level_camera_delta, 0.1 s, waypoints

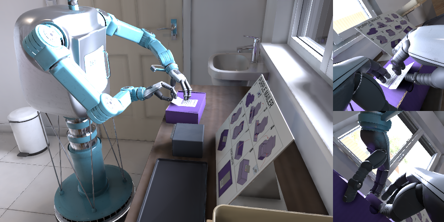R 16 502 1104, 84 50 -21, 49 -87 -12, 7, tips 16 35 123, 21 57 124, 4 57 125. L 45 517 1138, 3 94 -33, -66 26 70, 73, tips 16 -1 124, 21 -90 126, 5 -88 124. Base. Camera 586, -2 46 89, 100 4 0

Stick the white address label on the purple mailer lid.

R490499504500501500502t499498500i500499500m500499500 L499508503503499503485t499498500i500500500m499510500 B500500500
